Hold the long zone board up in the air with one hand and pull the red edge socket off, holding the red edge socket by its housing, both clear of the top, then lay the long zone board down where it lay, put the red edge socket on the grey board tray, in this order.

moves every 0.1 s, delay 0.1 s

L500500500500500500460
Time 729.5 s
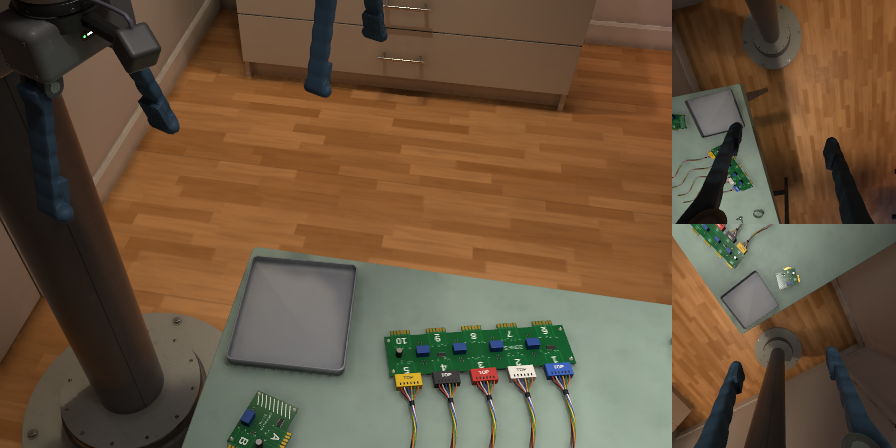C547 R445601367500600500448500414124e387549309 L500613429500600500551500586124e510564511

L504503495500496500460
L509507487499490501460
L517513475498481503500
L524517465498473504468
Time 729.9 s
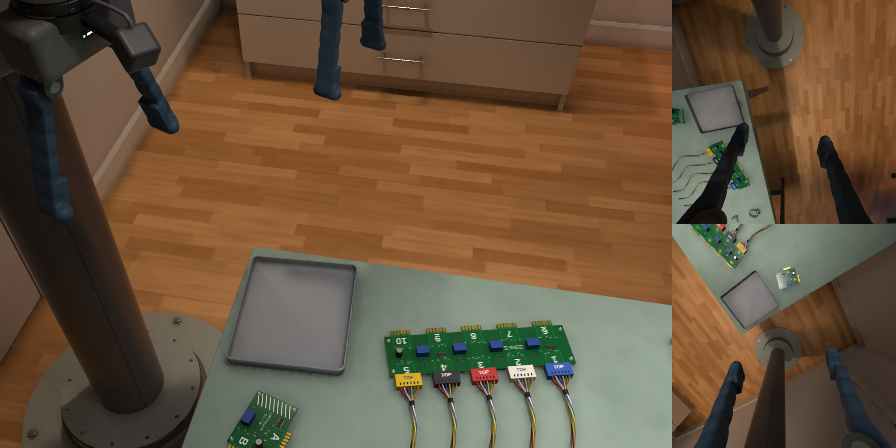C547 R445601367500600500448500414124e387549309 L501615427499600500546501589092e510564510

L528520460497467504500
L530521457497464504500
L530522457497463504500
L530522457497463504500e500525467
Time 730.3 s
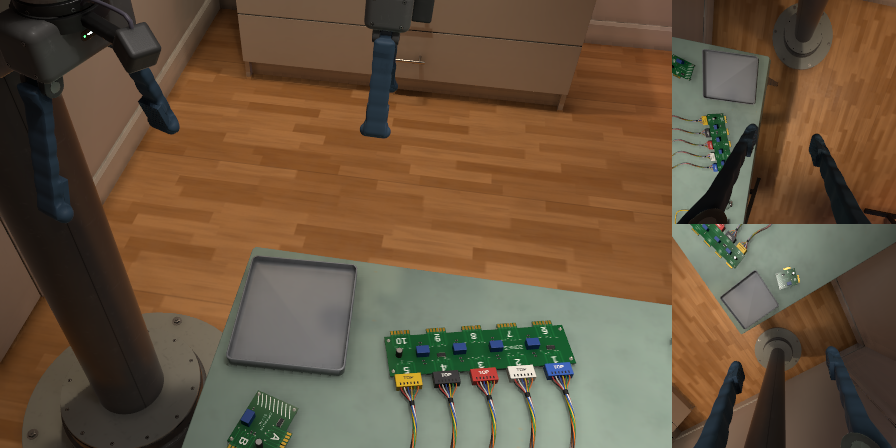C547 R445600367500600500448500414124e387549309 L512622412494600495504505600074e512572497

L529522458497463504500e499526468
L529521459496463503500e497526468
L529521459496463503500
L529520459496463503500
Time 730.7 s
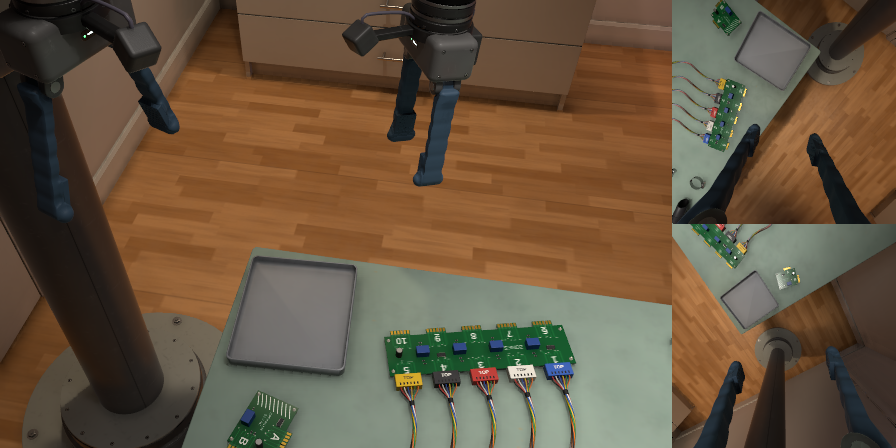C547 R445601367500600500448500414124e387549309 L520628400492599490467507594074e512578489

L530521458496463504500
L530521458497462504500
L531522456497462504500
L531522455497462503500
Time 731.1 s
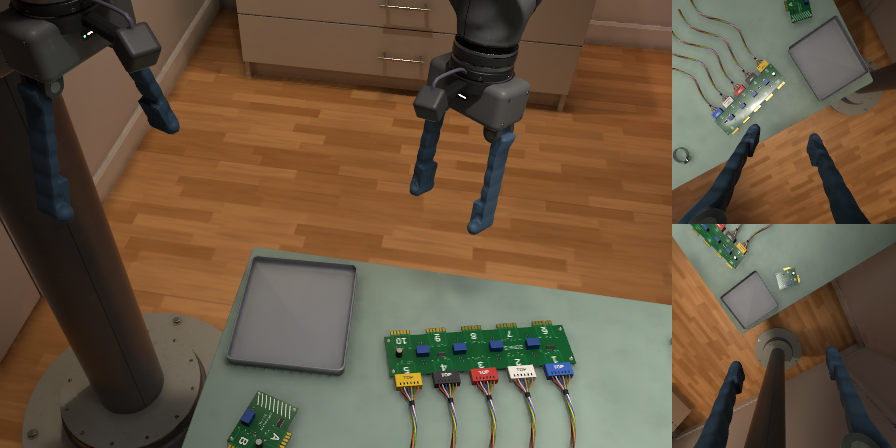C547 R445601367500600500448500414124e387549309 L530635386492598484430506572074e510584477

L532524455496463503500
L531526457496463503500
L529531460497463503500
L527536463497463503500
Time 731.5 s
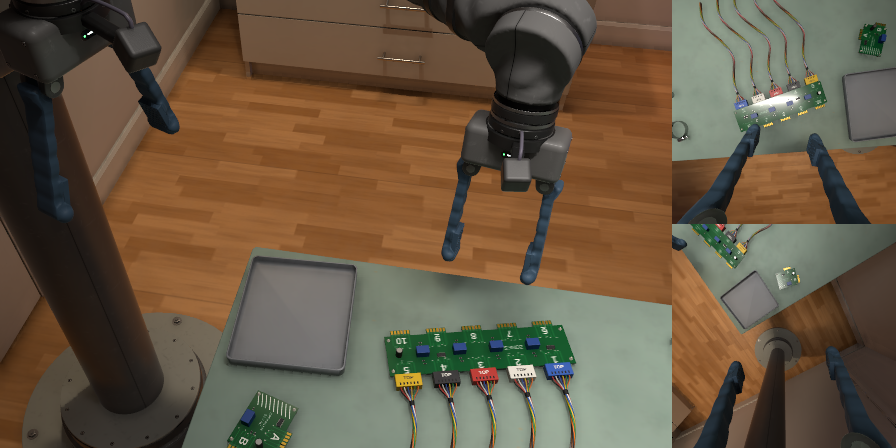C547 R445601367500600500448500414124e387549309 L541643371495597478407503536074e505588461

L523536469497466502500
L518532475497471501500
L513524483498480500500
L507518490499488500500
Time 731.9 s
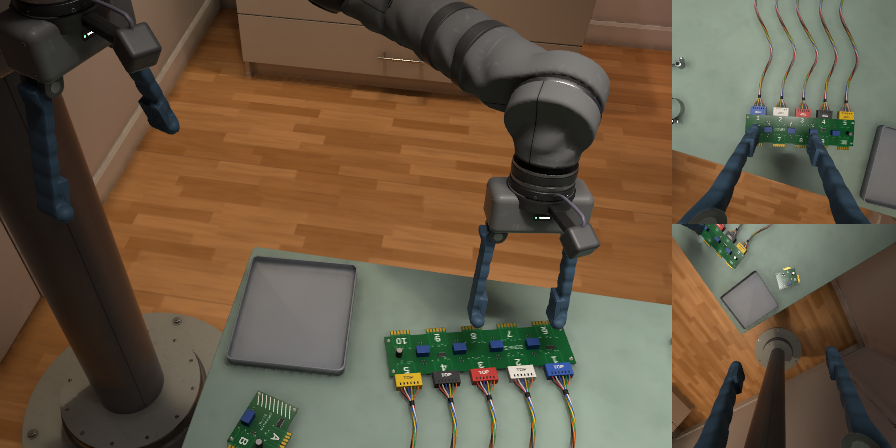C547 R445601367500600500448500414124e387549309 L548655362500597475400500499074e497590445

L504512495
hold
hold
hold
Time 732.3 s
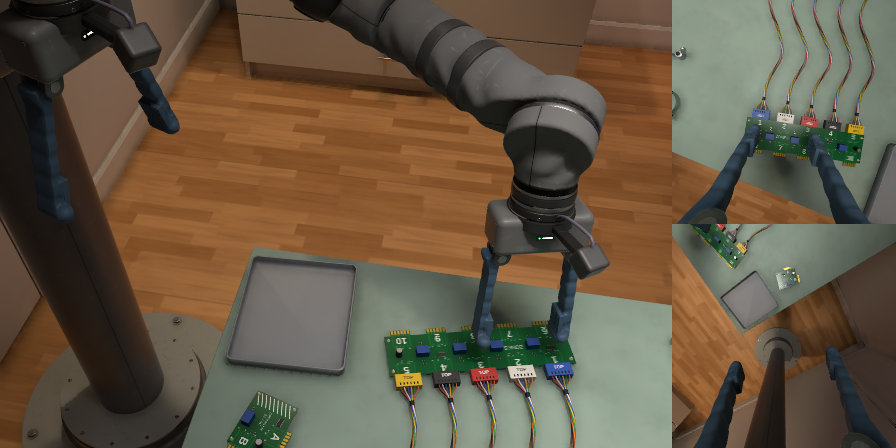C547 R445601367500600500448500414124e387549309 L549659360502597475400499492074e493590439

L501500500
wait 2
L500501500
L501505499
L501509499500501500500
L501511499
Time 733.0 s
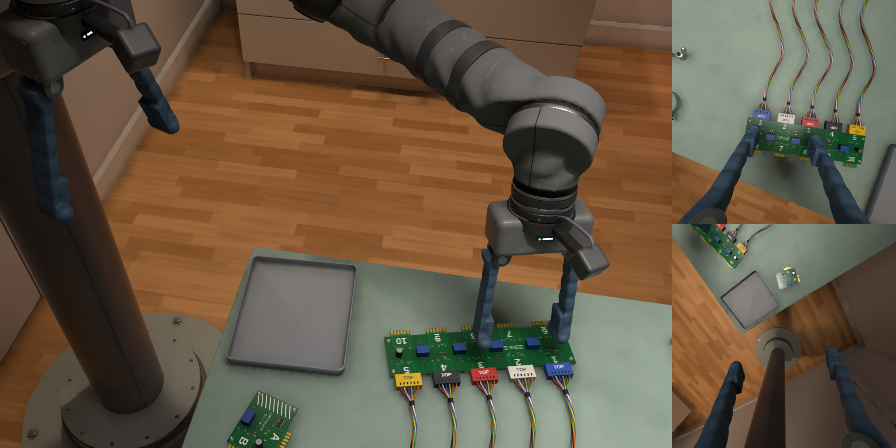C547 R445601367500600500448500414124e387549309 L549660360502597475400500492074e492589438

L500511499
L500511500
L500510500500500500460
L500508500500500500460
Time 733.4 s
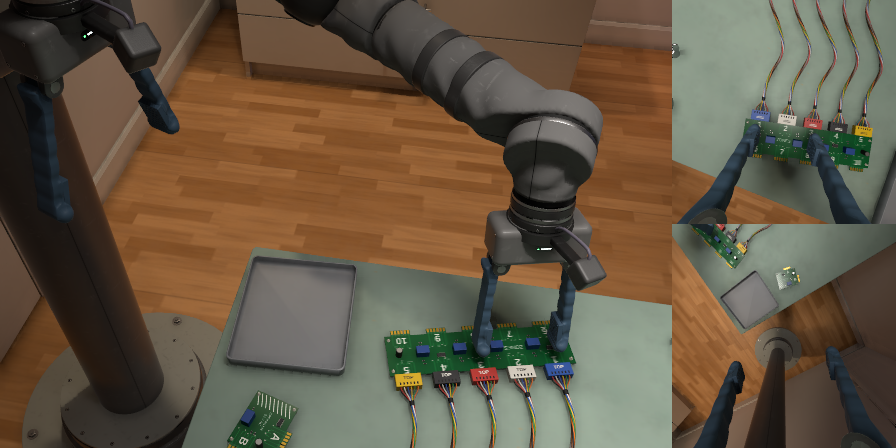C547 R445601367500600500448500414124e387549309 L549663360502597474400500493074e491589436

L500505499500500500460
hold
L500502500500500500460
L500502500500500500490
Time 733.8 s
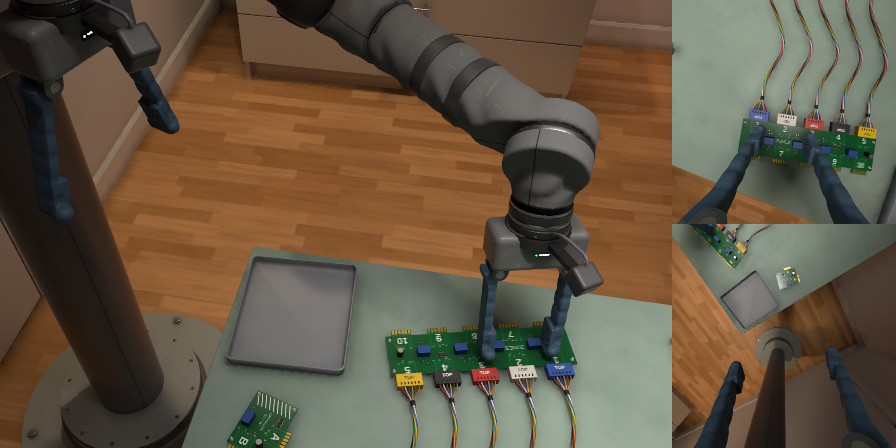C547 R445600367500600500448500414124e387549309 L549665359501597474400500493058e489588433

L500502500500500500490
L500502500500500500490
hold
hold
hold
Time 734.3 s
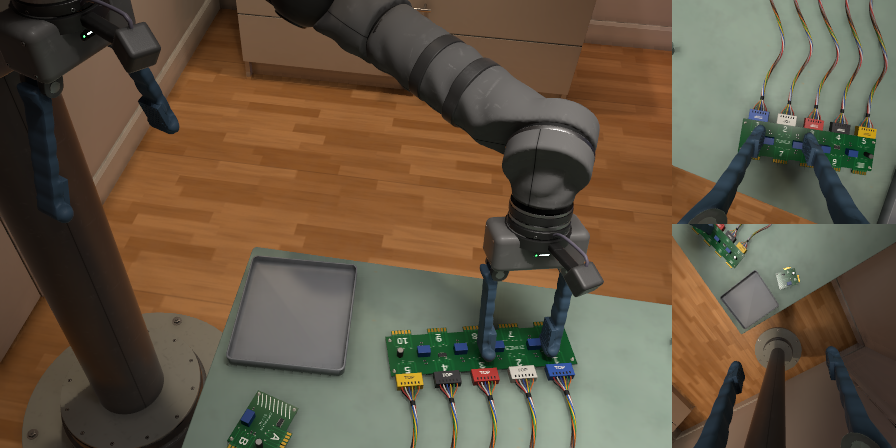C547 R445600367500600500448500414124e387549309 L549665359501597474400500493057e489588433

hold
R505501499502501498460 L500491499
R511502499504502496460 L500479497499500500500
R519503498507503493460 L501466495495500499500
R525504499508504490500 L500461495491500500500
R530505498510505488460 L500463496485500500500
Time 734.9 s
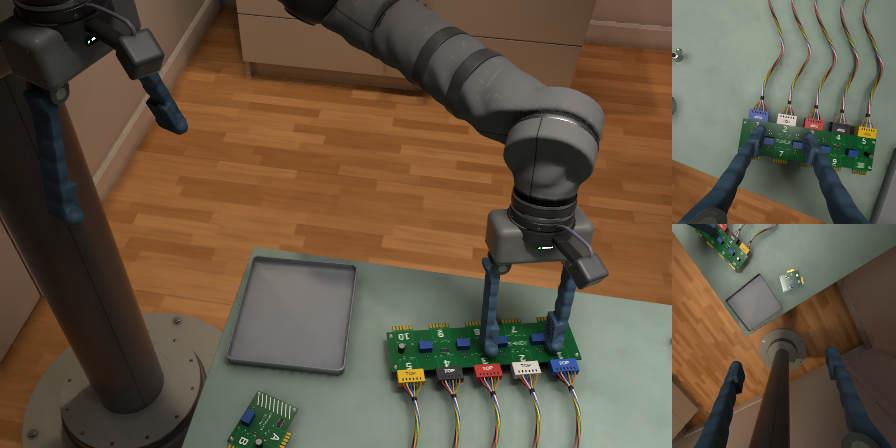C547 R448601367504600504447505415117e386552308 L549660358502596473400500493057e492589437

R532505498511505487460 L499466497481501500500
R533506497512505487460 L495467499478503500500
R533506497512505487460 L491465501478506500500
R533505497512505486474 L482464504482511501500
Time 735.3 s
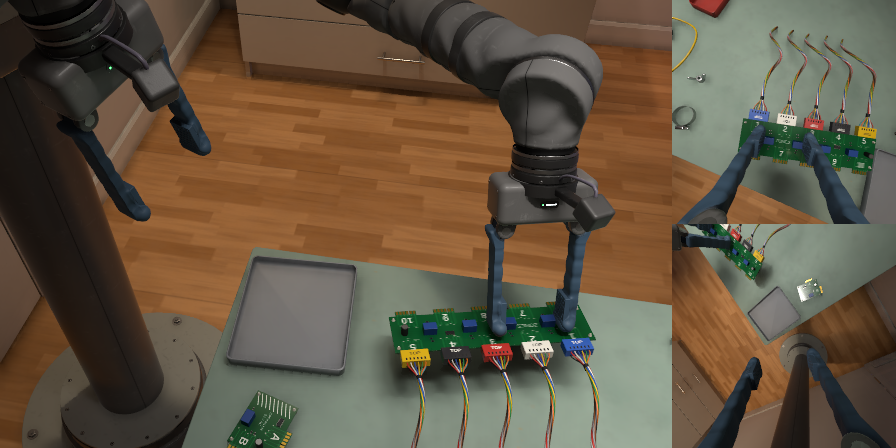C547 R458603366518597515444523420058e383560305 L549648357503590456400500493057e500596455

R533505497511505486500 L475464506486516501500
R533505497511506486500 L470469507490520501500
R533505497512506486500 L469476508492522502500
R533504497512506486500 L470485507493522502500
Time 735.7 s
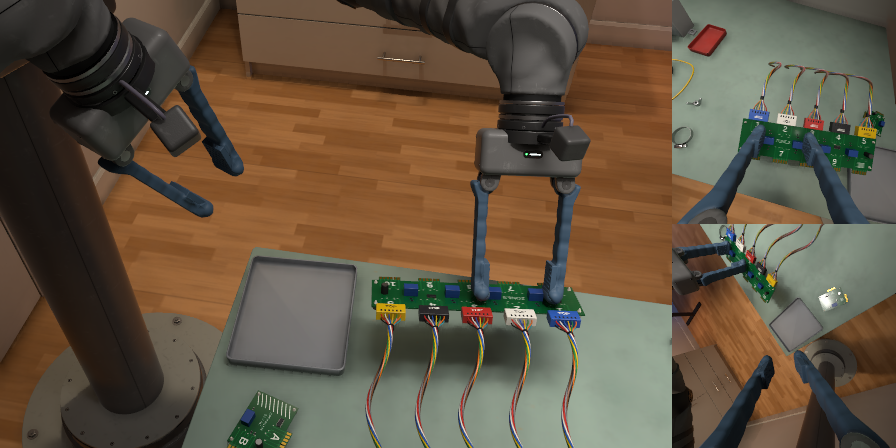C547 R469605365533591526445541428032e381570304 L542636359495580441400500509057e503600468

R533505497512505486500 L472493505494522503500e500503503
R533505497512505486500 L474500504494522503500
R533505497512505486500 L475505504495523503500
R533506497512506487500 L476507504495522503500
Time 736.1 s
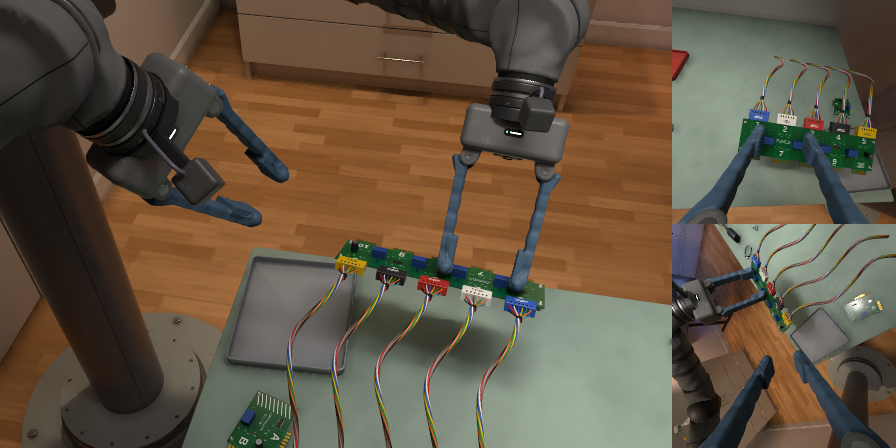C547 R480606364548580536448559438032e378580304 L532633361478576438406500534057e504601470

R534509499512506487500e498538507 L476507503495522503500
R534517502511506487500 L478507503496521503500
R533525505511505487500 L480507502496520503500
R529530508509505488500 L484506502497516503500
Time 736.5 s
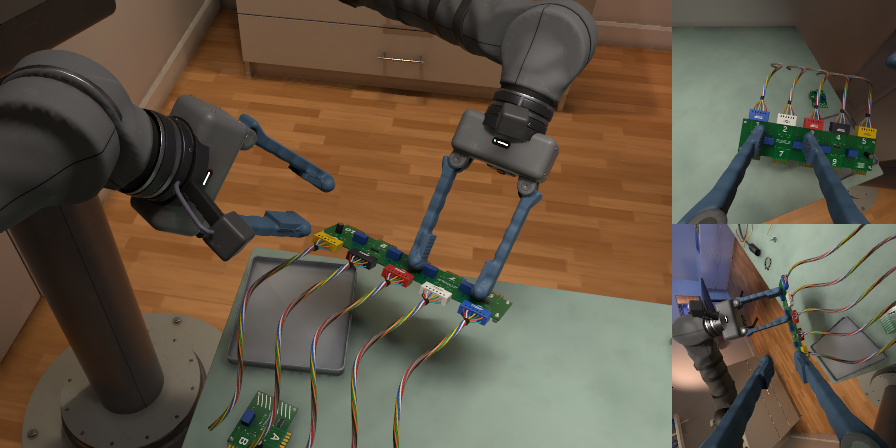C547 R493610364563565543455575452032e378595307 L524636362458571443419500559057e503600466

R524531510508504490500 L488504502498511502500
R517526509506503493500 L493502501499506501500
R511520507504502495500 L497501501499503501500
R506512504
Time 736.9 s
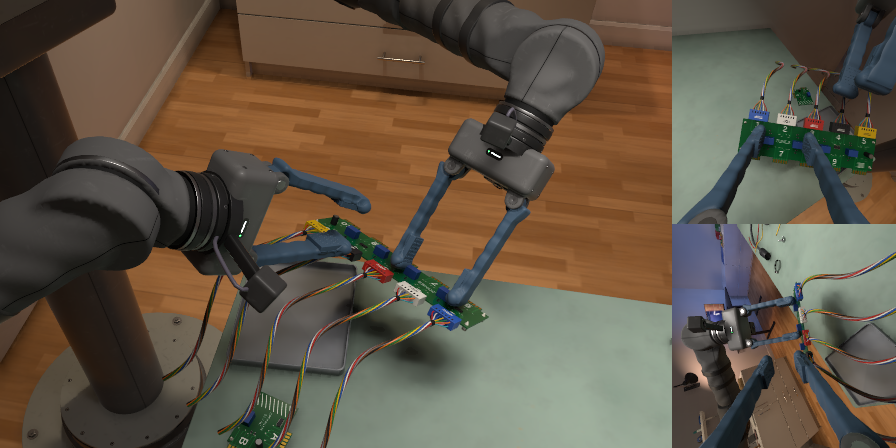C547 R500619367570554546461583460032e378605311 L520637362450569447427500569057e503599464

hold
R501501500 L500499500
hold
L500499500
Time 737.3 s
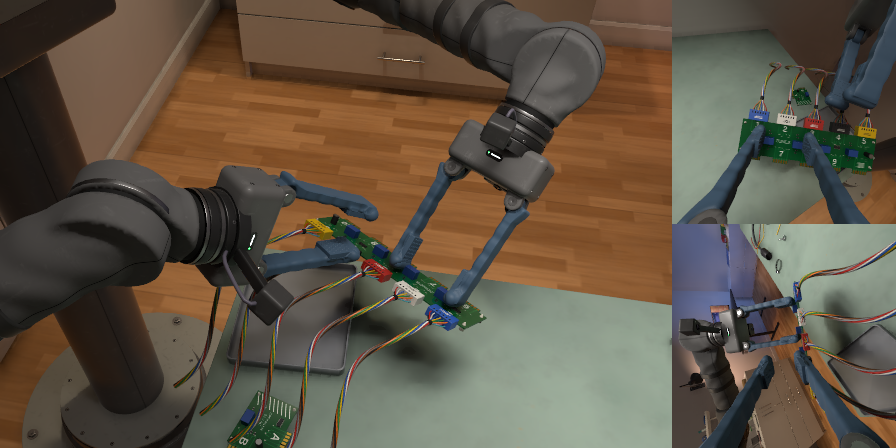C547 R502622368572552546463585462032e378608312 L520637363449568447428500569057e503599463

hold
hold
hold
hold
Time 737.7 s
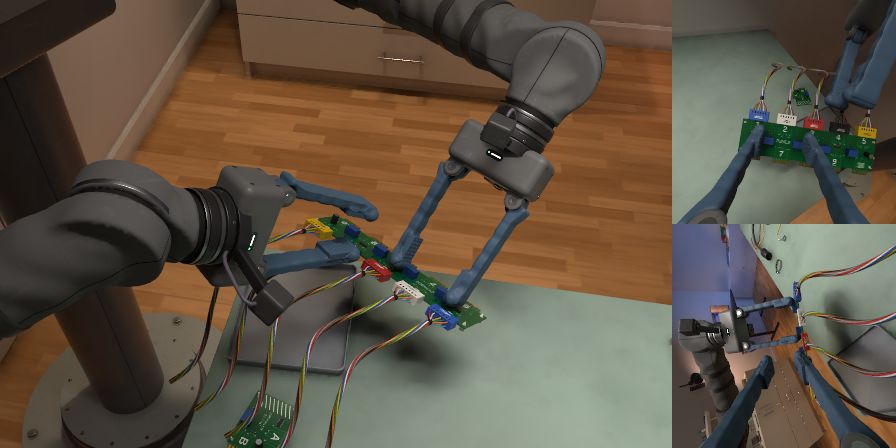C547 R502622368572552546463585462032e378608312 L520637362449568447428500569057e503599463

hold
hold
hold
R497508497
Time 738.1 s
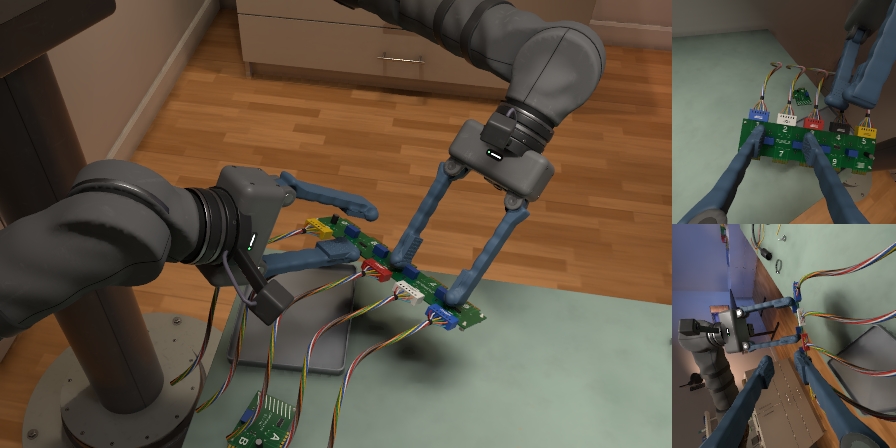C547 R502622368572552546463585462032e378607312 L520637363449568447428500569057e503599463

R494516494
R492525491
R494527490500499500500
R501523492501497501500
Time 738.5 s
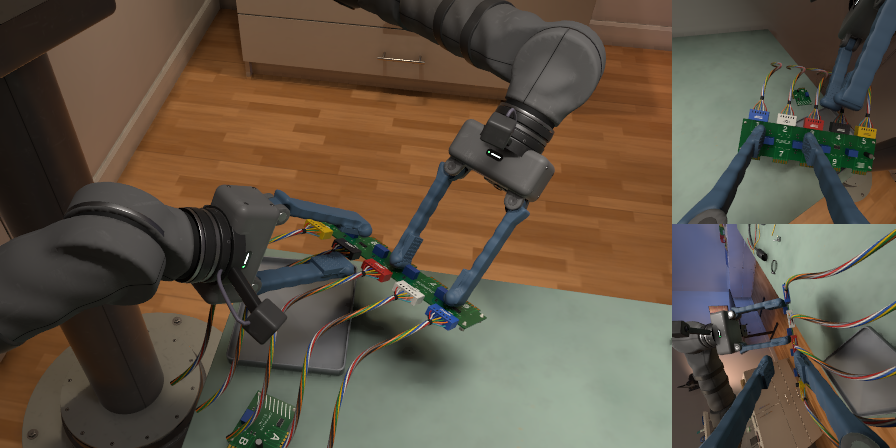C547 R500627366572552546463585462032e375609312 L520637363449568447428500569057e503599463

R508517495502494502500
R514510498503493503500
R515507501503493503500
R514507503
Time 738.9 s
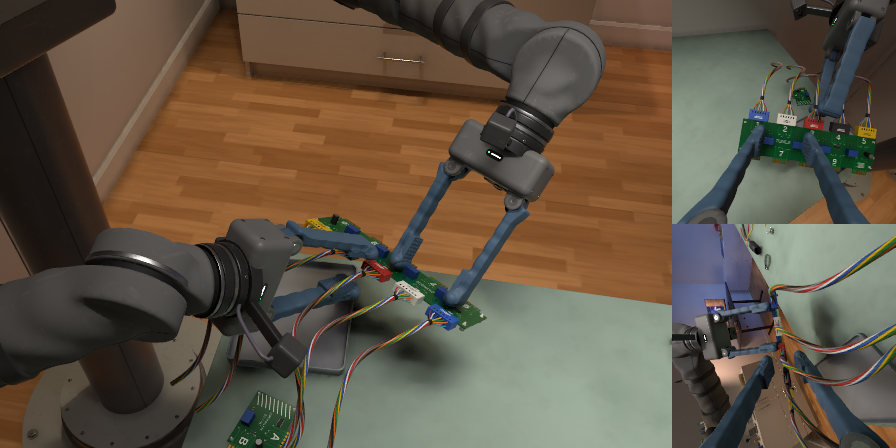C547 R503633364568553551463585462032e377611313 L520637363449568447428500569057e503599463

R512507505501497501468
R508505504
R505503502
R502502501
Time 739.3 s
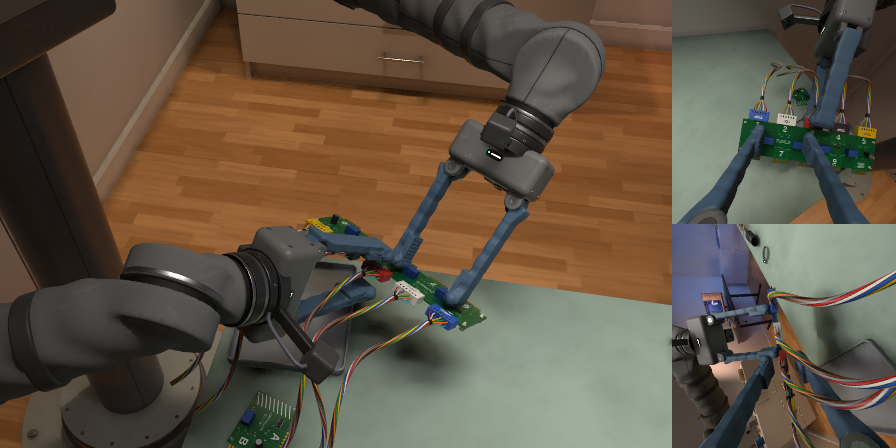C547 R506635365565553555464585461032e382611315 L520637363449568447428500569057e503599463

hold
hold
hold
hold
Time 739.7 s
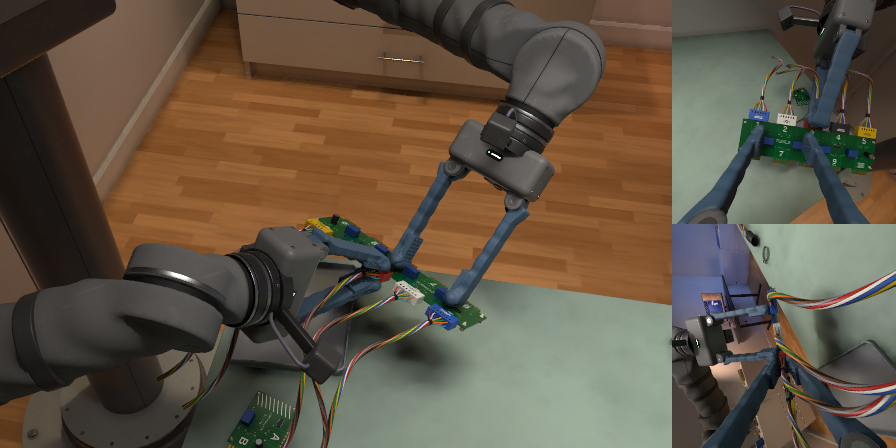C547 R507635366565553555464585461008e383611316 L520637363449568447428500569057e503599463

hold
hold
R499500500
R497498497
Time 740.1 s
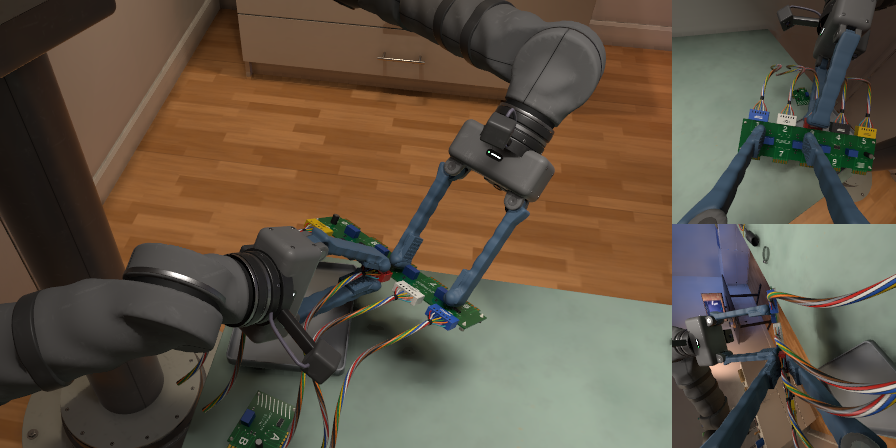C547 R507635366565553554464585461008e383611316 L520637363449568447428500570057e503599463

R494495495
R492493492
R491492491
R490490489
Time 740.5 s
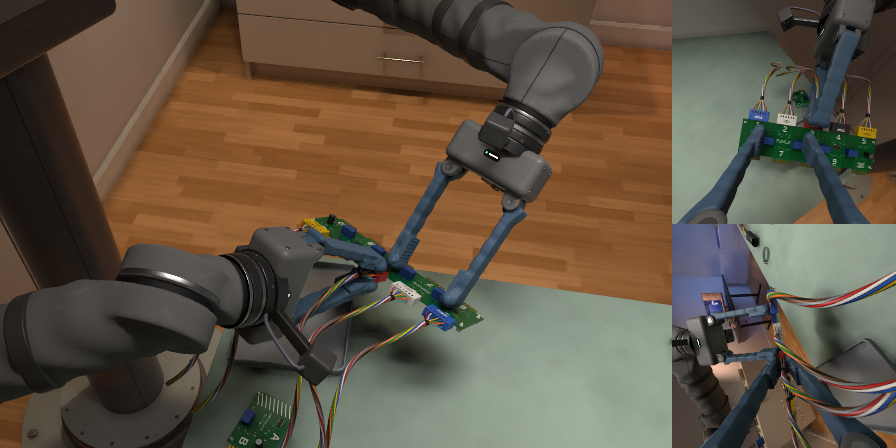C547 R505634365565553555464585461008e382611315 L519636362449567447428500569057e503599463

R488489487
R487488487
R488490488
R492492492
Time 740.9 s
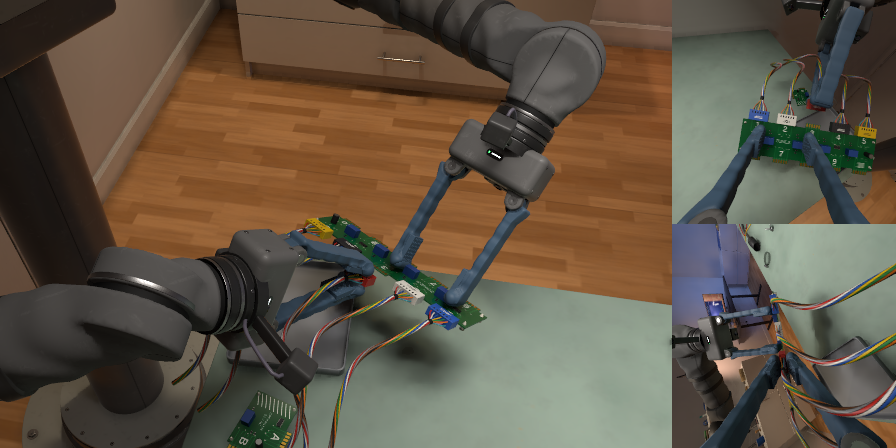C547 R502631360565553554464585461008e378609313 L520637363449568447428500569057e503599463

R496496495
hold
hold
hold
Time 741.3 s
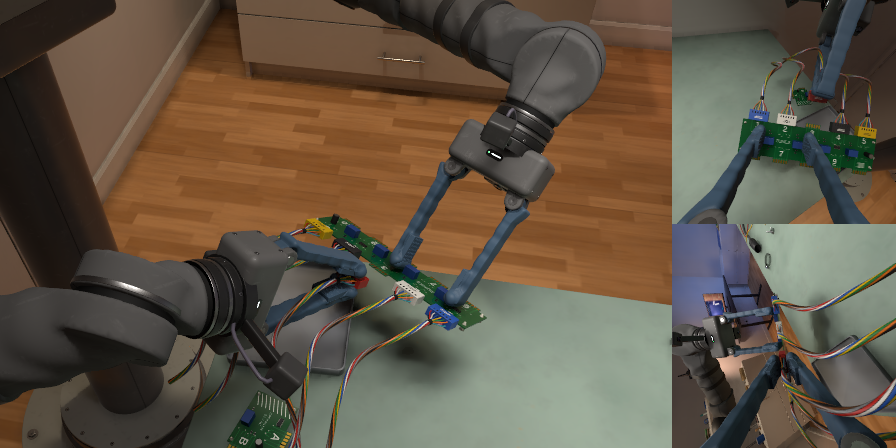C547 R500629359565553555464585461008e376608311 L520637363449568447428500569057e503599463

hold
hold
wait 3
R499488501
R499474501
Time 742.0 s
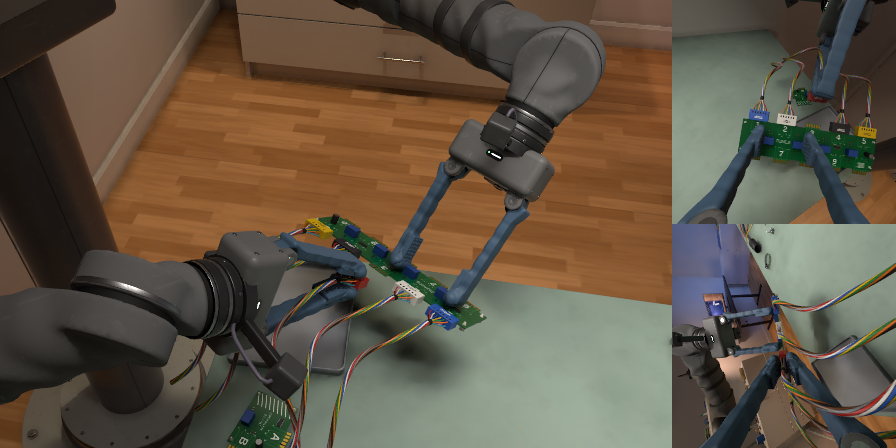C547 R500629359565553555464585461008e376608311 L520637363449568447428500569057e503599463

R498457501
R498446502500500501500 L500499500500499500500
R497440504500499502500 L504498500501496500500
R496441507500498505500 L508497499502492499500
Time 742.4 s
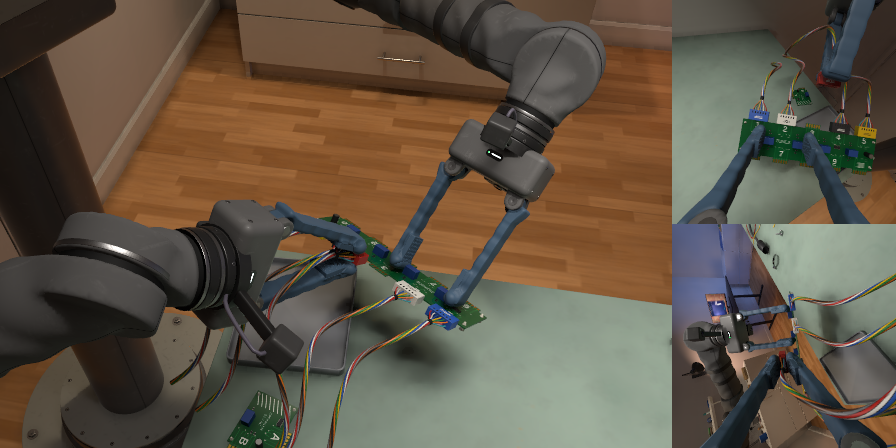C547 R500618359565553554463585462008e377602309 L520637362449568447428500569057e503599464

R494457513501497511500 L514496499503487499500
R492475518502495517500 L518494498504483498500
R491492522503494521500 L521492498504480498500
R491499523503493522500 L522491497504478498500
